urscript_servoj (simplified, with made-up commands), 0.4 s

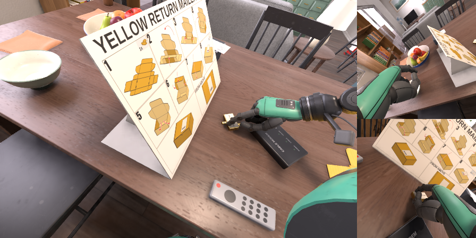R joints -30 42 60 129 99 -75 -44, 361 -390 763, 10 12 -99, 76 63 15, 0, tips 32 78 95, 30 107 122, 6 40 64, -10 38 59, -22 37 55. L joints 102 48 -30 124 90 -101 32, 442 126 1060, 11 -8 -99, -78 61 -14, 0, tips 33 -78 95, 29 -110 122, 5 -40 64, -10 -38 58, -22 -38 54. Torso joints 98. Base. Head -26 33. Camera 223 -39 1114, 53 -37 -77, -41 -90 15
right: servoj([-0.5238, 0.7247, 1.0558, 2.2530, 1.7317, -1.3153, -0.7613])
right: rq_move(255)
right: set_thumb([0.032, 0.078, 0.095])
right: set_index([0.030, 0.107, 0.122])
right: set_middle([0.006, 0.040, 0.064])
right: set_ring([-0.010, 0.038, 0.059])
right: set_little([-0.022, 0.037, 0.055])
left: servoj([1.7826, 0.8434, -0.5217, 2.1570, 1.5708, -1.7682, 0.5555])
left: rq_move(255)
left: set_thumb([0.033, -0.078, 0.095])
left: set_index([0.029, -0.110, 0.122])
left: set_middle([0.005, -0.040, 0.064])
left: set_ring([-0.010, -0.038, 0.058])
left: set_little([-0.022, -0.038, 0.054])
set_torso([0.098])
set_base([0.000, 0.000, 0.0000])
set_head([-0.4546, 0.5773])

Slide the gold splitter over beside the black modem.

right: servoj([-0.4143, 0.6883, 0.9647, 2.2363, 1.6239, -1.4031, -0.7405])
right: set_thumb([0.032, 0.078, 0.094])
right: set_index([0.029, 0.107, 0.123])
right: set_little([-0.021, 0.037, 0.055])
left: servoj([1.6957, 0.8251, -0.4944, 2.1563, 1.5330, -1.7732, 0.5351])
left: set_ring([-0.010, -0.038, 0.059])
set_torso([0.123])
set_base([0.000, 0.000, 0.0002])
